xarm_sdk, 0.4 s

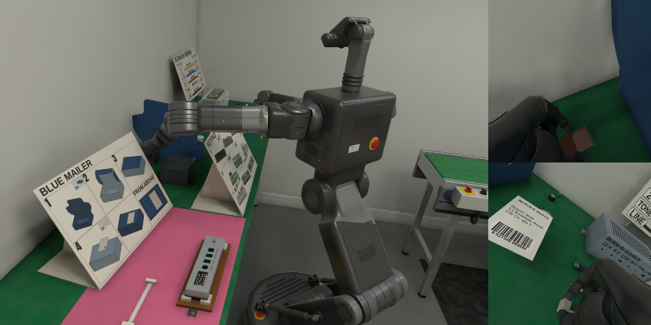R 685 -62 55, 0 0 -100, 81 59 0, 5, tips 15 32 124, 16 59 126, 6 44 66, -10 40 59, -21 40 53. L 539 496 51, 26 -20 -95, -62 -78 0, 16, tips 15 -26 124, 15 -68 125, 6 -44 64, -10 -41 57, -22 -41 52. Base. Camera -745 954 726, 73 -53 -44, -55 -83 8
right.set_servo_cartesian([685.4, -61.6, 55.0, -179.9, 0.1, 126.4])
right.set_gripper_position(41)
right.move_thumb(15.1, 31.8, 124.3)
right.move_index(15.6, 59.0, 125.6)
right.move_middle(6.4, 43.8, 66.4)
right.move_ring(-9.5, 40.2, 58.6)
right.move_little(-21.0, 39.9, 53.3)
left.set_servo_cartesian([538.9, 495.9, 51.1, -179.9, -19.0, -38.3])
left.set_gripper_position(139)
left.move_thumb(14.9, -25.7, 124.4)
left.move_index(15.1, -68.4, 125.0)
left.move_middle(6.4, -44.4, 63.8)
left.move_ring(-9.6, -41.2, 57.0)
left.move_little(-21.5, -41.3, 51.9)
base.move(0.0, 0.0, 0.0)

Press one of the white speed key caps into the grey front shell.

right.set_servo_cartesian([685.0, -61.1, 58.5, -179.8, 0.0, 126.4])
right.set_gripper_position(4)
right.move_thumb(17.2, 49.6, 118.6)
right.move_index(19.0, 41.9, 119.1)
right.move_middle(6.4, 44.4, 63.7)
right.move_ring(-10.0, 41.6, 56.4)
right.move_little(-21.0, 41.1, 51.8)
left.set_servo_cartesian([539.0, 495.3, 55.5, -180.0, -18.9, -38.4])
left.set_gripper_position(6)
left.move_thumb(16.0, -31.7, 122.4)
left.move_index(15.8, -62.4, 123.9)
left.move_middle(6.4, -44.8, 63.7)
left.move_ring(-10.1, -41.7, 56.7)
left.move_little(-21.3, -41.6, 51.4)
base.move(-0.1, 0.1, 0.0)
